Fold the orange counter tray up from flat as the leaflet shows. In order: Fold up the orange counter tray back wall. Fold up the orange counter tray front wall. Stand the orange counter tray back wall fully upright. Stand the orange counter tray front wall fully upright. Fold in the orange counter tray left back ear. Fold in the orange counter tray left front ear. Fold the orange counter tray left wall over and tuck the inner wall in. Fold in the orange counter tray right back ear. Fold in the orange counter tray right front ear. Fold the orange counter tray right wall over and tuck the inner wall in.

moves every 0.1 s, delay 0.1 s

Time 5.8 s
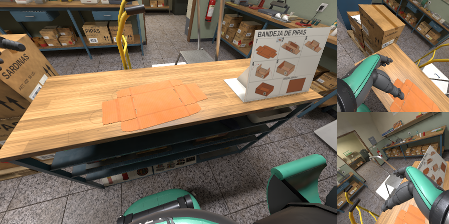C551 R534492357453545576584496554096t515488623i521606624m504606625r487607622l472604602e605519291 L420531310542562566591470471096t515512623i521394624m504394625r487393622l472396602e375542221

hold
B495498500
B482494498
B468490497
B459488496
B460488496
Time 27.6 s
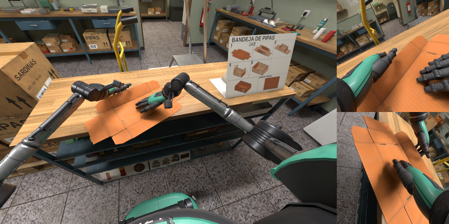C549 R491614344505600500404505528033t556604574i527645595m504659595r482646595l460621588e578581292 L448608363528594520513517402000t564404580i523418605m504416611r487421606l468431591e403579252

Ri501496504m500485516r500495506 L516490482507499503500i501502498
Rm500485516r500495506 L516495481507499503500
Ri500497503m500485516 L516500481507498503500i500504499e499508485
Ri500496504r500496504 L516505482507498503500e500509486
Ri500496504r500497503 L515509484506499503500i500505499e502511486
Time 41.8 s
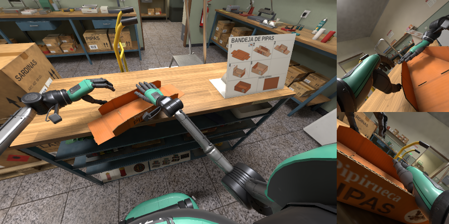C549 R477612362470586541449449569030t556604574i526645596m505654602r482645597l460623585e560603267 L433592350554570546446571455056t516489624i521418625m505417625r487417622l473415609e391577235

Ri501496503 L504504488500499499500
Ri501497500 L512501488500497499500
R500507500499500500500 L517499486500495500500
Ri500499499r501499502 L522499488500494500500
L525501493500494500500
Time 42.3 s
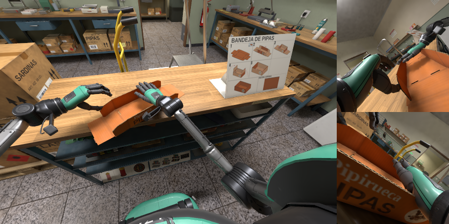C549 R477612362471587540448450570030t556604574i527643595m505654601r482646596l460623585e560603267 L437593342552570550450572452056t514489624i521418625m505417625r487417622l473415609e389578225

Rr501498503 L525503501500494500500t502499500e497498498
Ri500500501m500499501 L524503508500493500500
Rr500497504 L521501515500493499500t502499500
Ri500500502m499498502 L517500519500493499500t502500500
Rr500496504 L511500521500494500500
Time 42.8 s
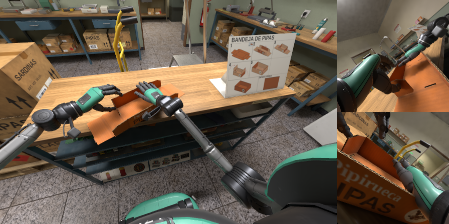C549 R477612362471587540448450570030t556604574i527643595m505654601r482647595l460623585e560603267 L449593345546569556456572446056t515489624i521418625m505417625r487417622l473415609e388576229

Ri500499502r500495506 L506499522500494500500
Ri500499502r500495505 L501500522501494500500t501499500
Ri500499502r500497503 L498500520501495500500
Ri499499503r500496503 L498501512500497500500
L499500502t499498500
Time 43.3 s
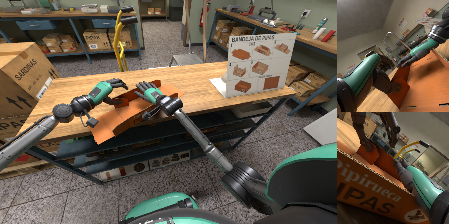C549 R477612362470587540448450569030t556604574i527644595m504653602r482646597l460623585e560603267 L450593356540569560462572442057t517490624i521418625m505417625r487417622l473415609e389574237

Rm501500500 L503499487500500500500
Rr500498502 L505498473500501500500t498498500
Ri500496505 L495495463500502500500
Ri500495505 L483491459500503500500t499500500
Rr500499502 L480488457e489491454
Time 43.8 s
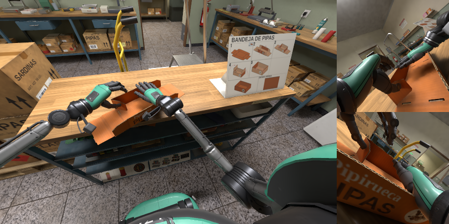C549 R477612362470586540448450569030t556604574i527645595m505653602r482645597l460623585e560603267 L449591344540569560461572443055t515488624i521418625m505417625r487417622l473415609e384571224

L484486455500503500500
Ri500497503r501498503 L493486453
Rr501497504 L505488452499503500500
L519494456499503500500
L528501462500503500500
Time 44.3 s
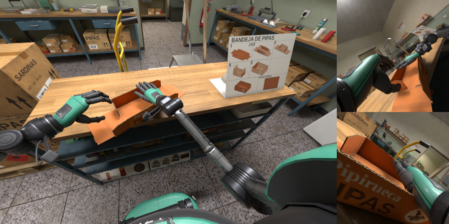C549 R477612362470587540448450569030t556604574i527644596m505653602r483646597l460623585e560603267 L445584319542569558459572444056t515488624i521418625m505417625r487417622l473415609e379561202

Rr500496504 L532510475500503500500
L531516489500503500500
Rr500496504 L523517503
L514515510499502500500
L506509509499502500500
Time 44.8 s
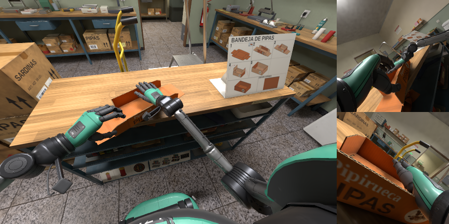C549 R477612362470586541448450569029t556604574i527643596m505653602r483645597l460623585e560603267 L460591311545569557457572446056t515488624i521418625m505417625r487417622l473415609e380563205

Ri499497503r500497504
hold
Ri499497504
L499501501
Ri500497504 L496502505
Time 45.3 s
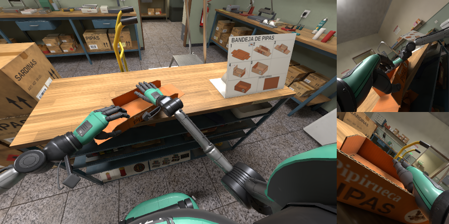C549 R477612362470586541448450569030t556604574i526644597m505653602r482645597l460623585e560603267 L461592312545570556456572446056t515488624i521418625m505417625r487417622l473415609e380564206

Ri500497504 L493503510
L489501516500504500500e506514506
Ri500497503 L487498521500508500500e508517511
Ri500496505 L490498524500509500500
L496501526500509500500
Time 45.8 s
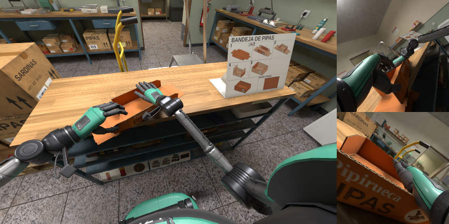C549 R477612362470586541448449569030t556604574i527644597m505653602r482645597l460623585e560603267 L456593319550569552452572450057t516489625i521418625m505417625r487417622l473415609e384572210

Ri500498503r500497503 L504503525500509500500
L511502523500509500500
Ri500497504 L517501519500509500500t499499500
Rr500497504 L521501515500509500500
L522500509500509500500
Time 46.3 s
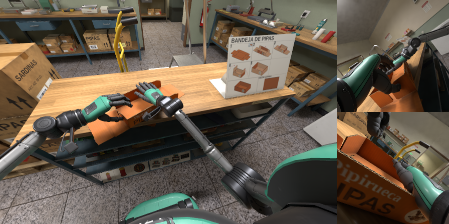C549 R477612362470586541448449569030t556604574i527645596m505653602r482645597l460623585e560603267 L461593330558569543444572459056t514489624i521418625m505417625r487417622l473415609e390580226

Ri500497503 L522500504500508500500
Rr500497503 L521501499500507500500e504502513
Ri500496503 L518501497500506500500e503501509
L511500497500504500500t501498500
Ri500496503r500496504 L502500500t501500500i500498500m499499500r500499500l500498500
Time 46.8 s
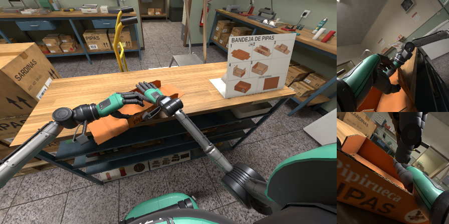C549 R477612362470586541448450569029t556604574i527643596m505653602r482645597l460623585e560603267 L472593330563569535439572467057t513490624i521418625m505417625r487417622l473415609e393581232

Rr500496504 L487501505500499499500t503500500
Ri499498502 L473502509501498498500i500499500m500499500
Ri499499501r500496504 L461503499501497498500t503500500
L456502486501497498500t501500500
Ri500499501 L457501473501498498500t500501500e486491463
